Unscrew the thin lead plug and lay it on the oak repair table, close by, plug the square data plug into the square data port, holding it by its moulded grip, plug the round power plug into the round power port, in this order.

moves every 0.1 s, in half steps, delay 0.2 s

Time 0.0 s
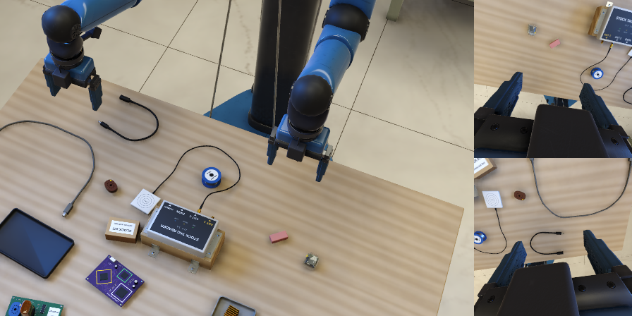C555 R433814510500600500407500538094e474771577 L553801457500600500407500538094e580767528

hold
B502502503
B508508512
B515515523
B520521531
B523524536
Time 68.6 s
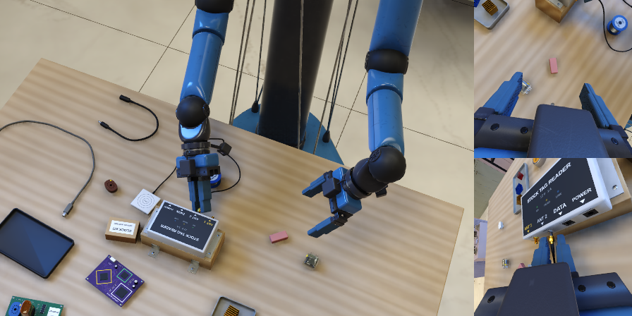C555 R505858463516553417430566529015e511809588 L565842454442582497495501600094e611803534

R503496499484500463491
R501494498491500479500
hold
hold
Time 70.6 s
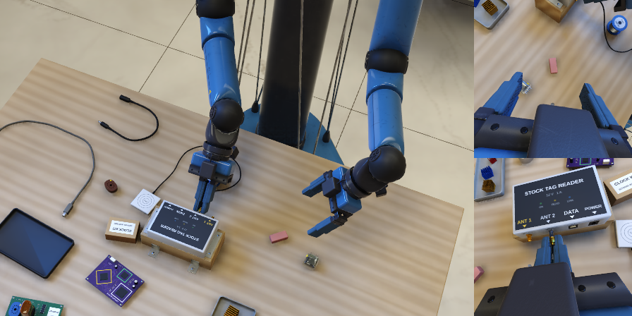C555 R504859464467570437408491538008e511808580 L565842454443582497495501600094e611803534

R496496503526500565500
R496496503527500563500
R496494503525500562500
R497494501523500561500
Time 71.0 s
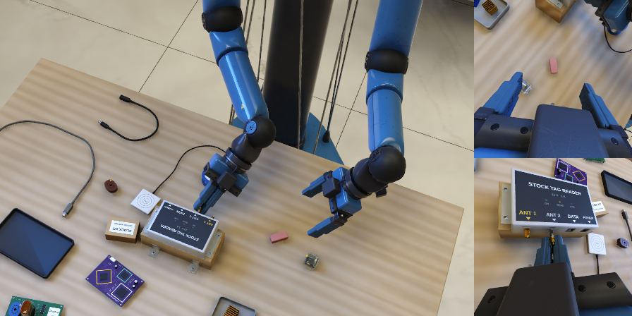C555 R502858465435557451425441530008e517806568 L565842454443582497495501600094e611803534

R499494502519500547500
R501496503513500530500
R501498503507500516500
hold
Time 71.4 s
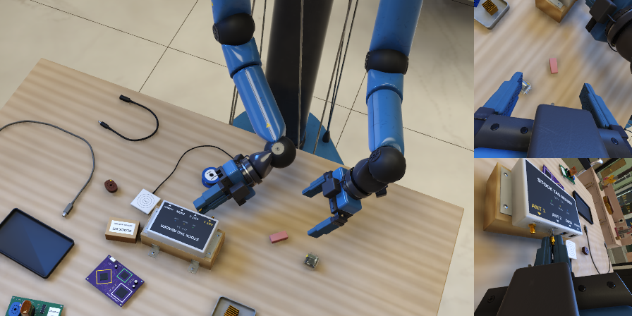C555 R502857465417537457452414519008e523803558 L565842453443582497495501600094e611803534

hold
hold
R504502509499502493500
R509504517500506488500
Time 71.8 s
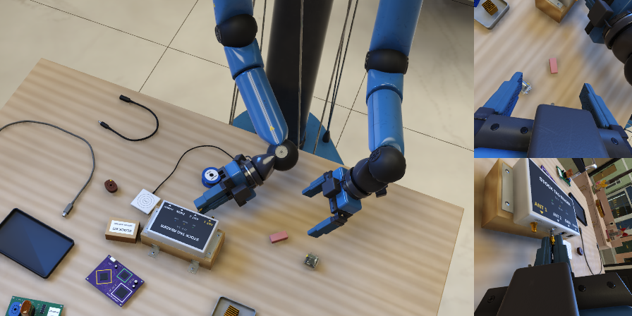C555 R502857465417535458454413518008e523802557 L565842454443582497495501600094e611803534

R510506515500510479500
R509506509498512474500
R506506506500510475500
R504504505501510478500
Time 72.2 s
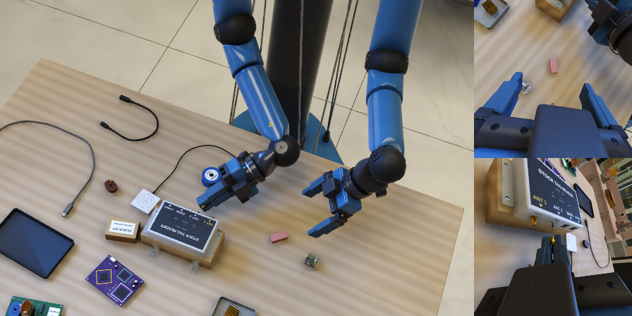C555 R504858468420547463443421523008e522803559 L565842454442582497495501600094e611803534

R505504503499510477500
R506504501498510474500
R506504501499512472500
R508504502499514472500
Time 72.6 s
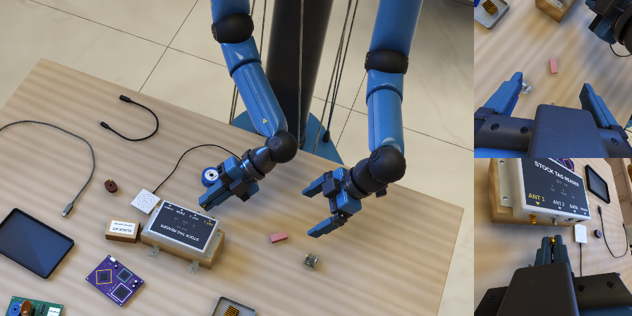C555 R505859469427561468431433528008e521804560 L565842453442582497495501600094e611803534

R508506502500514470500
R508506502500512470500
R509504500499512470500
R509504500499512470500
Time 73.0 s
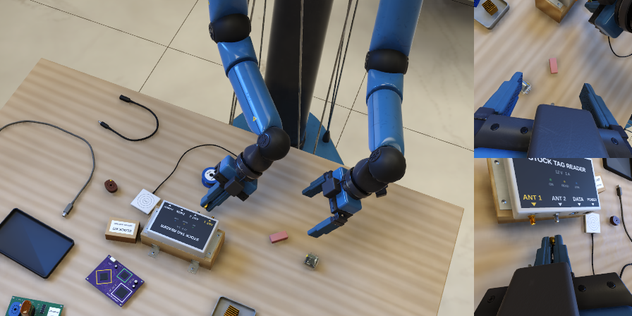C555 R507861469440576475421449535008e519804559 L565842454442582497495501600094e611803534

R509504500499512472500
R508504502501512473500
R508504502500512475500
R508504502499510477500
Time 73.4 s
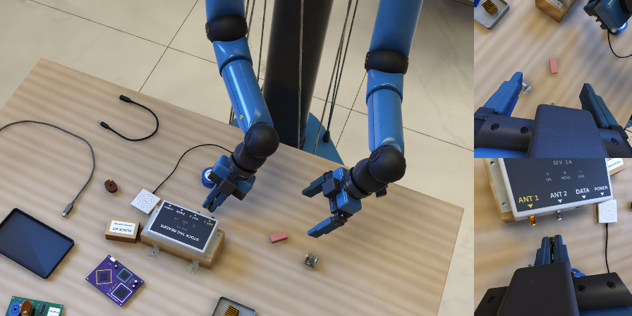C555 R509862469456588480416468543008e517804559 L565842454442582497495501600094e611803534

R507504499501508478500
R507506499501508478500
R509506500500512475500
R511510501502514471500
